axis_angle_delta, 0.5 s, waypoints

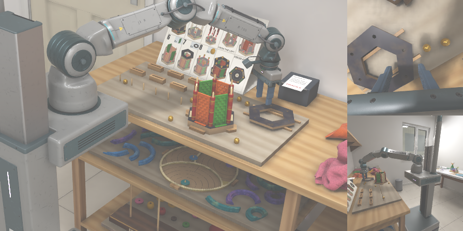R 660 -350 72, -1 0 -100, 50 87 0, 52. Base. Camera -1044 -1118 1027, 72 49 -50, 58 -81 5

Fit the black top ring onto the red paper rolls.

position: 0.0 0.0 -1.8; rotation: -0.06 -0.69 -0.72 0.7
base: 0.0 0.0 0.0
